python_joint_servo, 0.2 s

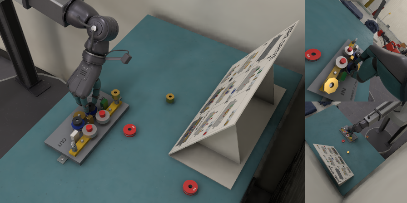R joints -8 81 112 -37 -83 96, 660 -30 60, 1 0 -100, 13 -99 0, 4, tips 14 30 122, 15 66 123, 7 32 71, -8 28 64, -17 31 57. Torso joints 703. Base. Camera 1230 -417 890, -41 48 -77, 75 66 1
arm.servo_j([-0.131, 1.414, 0.112, -0.648, -1.442, 1.673])
arm.gripper.move(0.004)
arm.move_thumb(0.014, 0.030, 0.122)
arm.move_index(0.015, 0.066, 0.123)
arm.move_middle(0.007, 0.032, 0.071)
arm.move_ring(-0.008, 0.028, 0.064)
arm.move_little(-0.017, 0.031, 0.057)
torso.move(0.703)
base.move(0.000, 0.000, 0.000)

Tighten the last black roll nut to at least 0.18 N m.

arm.servo_j([-0.133, 1.415, 0.117, -0.652, -1.464, 1.682])
arm.gripper.move(0.000)
arm.move_thumb(0.018, 0.050, 0.115)
arm.move_index(0.018, 0.049, 0.119)
arm.move_ring(-0.008, 0.028, 0.063)
arm.move_little(-0.016, 0.031, 0.058)
